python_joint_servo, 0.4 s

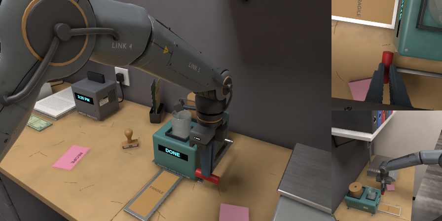R joints 6 43 81 0 56 -96, 710 -74 83, 0 0 -100, 100 0 0, 11. Torso joints 695. Camera 180 -315 608, 71 50 -49, 56 -83 -4
arm.servo_j([0.107, 0.751, 1.409, -0.001, 0.978, -1.677])
arm.gripper.move(0.011)
torso.move(0.695)

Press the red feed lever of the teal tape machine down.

arm.servo_j([0.106, 0.745, 1.411, -0.001, 0.987, -1.675])
arm.gripper.move(0.010)
